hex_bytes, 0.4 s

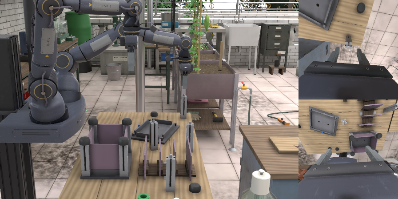R -69 294 1438, 0 100 0, 0 0 -100, 110. L 182 487 1853, -1 100 0, -5 0 100, 56. Base. Camera 673, 0 29 96, 100 0 0

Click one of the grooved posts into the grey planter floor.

7FC7FF7FE8008008000007E18068F78008008007E8800800800
